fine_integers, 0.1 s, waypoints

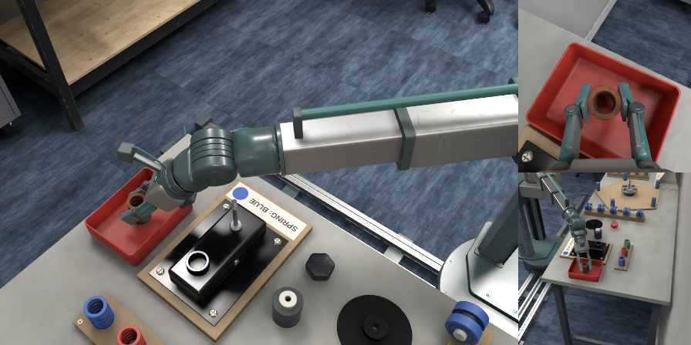R 639 -706 45, 34 -60 -72, -87 -50 0, 34. Camera 902 -216 782, -49 -38 -78, -61 79 0
63899,-70575,4548,22577,-13125,9087,3371

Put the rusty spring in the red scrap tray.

63862,-70543,3321,22660,-13045,9110,2152
